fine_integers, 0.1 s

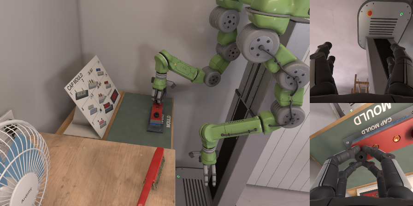R 360 -128 890, 0 0 -100, 46 89 0, 2, tips 19 -9 145, 18 9 146, -18 4 145, -18 -2 144. L 99 190 695, -17 0 -99, 0 -100 0, 126, tips 18 74 147, 18 -74 147, -18 -74 147, -18 74 147. Base. Camera 438 908 1520, -5 -85 -53, -100 0 10
35999,-12838,88981,7437,30510,64,192,1931,-932,14534,1842,860,14590,-1842,442,14501,-1842,-246,14435,9859,19014,69522,-31282,14,2717,12610,1842,7400,14657,1842,-7407,14654,-1842,-7407,14654,-1842,7407,14654,0,0,0

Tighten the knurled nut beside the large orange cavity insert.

35877,-12937,89049,15197,27474,46,0,1852,-121,14167,1842,-553,13950,-1842,-824,13858,-1842,743,13891,9820,18991,69528,-31286,14,2699,12610,1842,7401,14657,1842,-7408,14653,-1842,-7408,14653,-1842,7408,14653,-4,-7,2
